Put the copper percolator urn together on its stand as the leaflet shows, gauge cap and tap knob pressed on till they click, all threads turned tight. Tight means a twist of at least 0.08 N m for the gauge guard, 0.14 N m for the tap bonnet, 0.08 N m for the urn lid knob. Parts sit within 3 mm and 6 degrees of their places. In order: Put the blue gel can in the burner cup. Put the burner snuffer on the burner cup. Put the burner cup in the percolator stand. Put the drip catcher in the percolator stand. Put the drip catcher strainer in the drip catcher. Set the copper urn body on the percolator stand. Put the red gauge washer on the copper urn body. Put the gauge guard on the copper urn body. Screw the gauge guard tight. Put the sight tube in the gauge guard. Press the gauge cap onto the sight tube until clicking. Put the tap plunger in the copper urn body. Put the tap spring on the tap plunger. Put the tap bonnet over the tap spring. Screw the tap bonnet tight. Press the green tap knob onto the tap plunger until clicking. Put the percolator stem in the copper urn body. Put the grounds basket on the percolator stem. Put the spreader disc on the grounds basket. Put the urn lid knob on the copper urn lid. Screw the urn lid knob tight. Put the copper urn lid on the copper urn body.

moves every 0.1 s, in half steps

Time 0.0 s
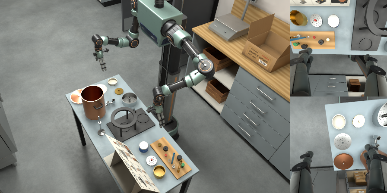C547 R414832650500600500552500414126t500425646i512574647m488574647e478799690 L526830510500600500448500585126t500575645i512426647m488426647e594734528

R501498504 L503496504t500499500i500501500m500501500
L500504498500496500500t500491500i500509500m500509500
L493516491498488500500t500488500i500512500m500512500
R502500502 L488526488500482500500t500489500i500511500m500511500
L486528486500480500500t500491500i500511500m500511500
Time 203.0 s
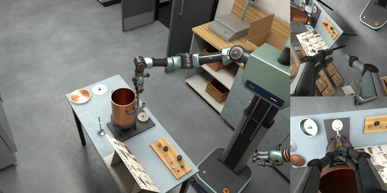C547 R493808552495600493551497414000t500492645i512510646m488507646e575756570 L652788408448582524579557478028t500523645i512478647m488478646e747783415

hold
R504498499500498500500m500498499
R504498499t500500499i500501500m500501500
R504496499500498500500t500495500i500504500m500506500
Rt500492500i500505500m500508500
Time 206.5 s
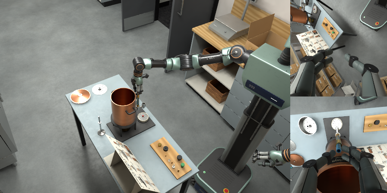C547 R492808550495600493551497414014t500484645i512515646m488515646e574755567 L652788408448582524579557478028t500523645i512478647m488478646e747783415

R523498505500500500500
R512498500
R506498497
R505498495
hold
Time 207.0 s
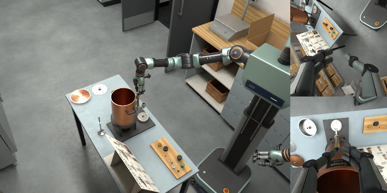C547 R494808550495600493551497414014t500484645i512515646m488515646e575757571 L652788408448582524579557478028t500523645i512478647m488478646e747783415

hold
hold
hold
hold
Rt500496500i500504500m500503500
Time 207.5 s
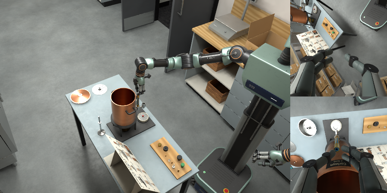C547 R495808550495600493551497414014t500484645i512515646m488515646e575757571 L652788408448582524579557478028t500523645i512478647m488478646e747783415

hold
hold
hold
hold
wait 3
R502494500
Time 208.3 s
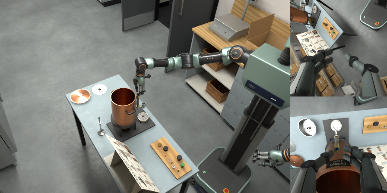C547 R495808550495600493551497414021t500480645i512519646m488518646e575757571 L652788408448582524579557478028t500523645i512478647m488478646e747783415

R504476499
R504458499
R504452501
R504456499
R504472499
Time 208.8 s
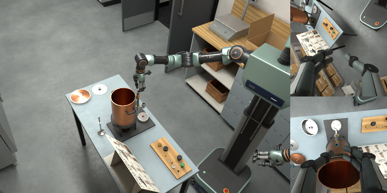C547 R495799550495600493551497414021t500480645i512519646m488518646e574754572 L652788408448582524579557478028t500523645i512478647m488478646e747783415

hold
hold
R502498502
R506500499500502500500t500495500i500505500m500505500
R523514489500508500500t500491500i500509500m500510500
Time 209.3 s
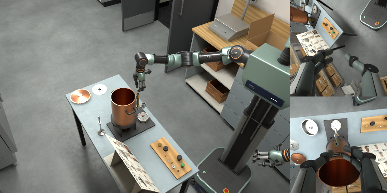C547 R495799549495600493550497413025t500478645i512521646m488520646e574754572 L652788408448582524579557478028t500523645i512478647m488478646e747783415

R541532478500514498500
R558552468502520498500
R567568458502526498500
R568582454499528496500
R564588455499528496500
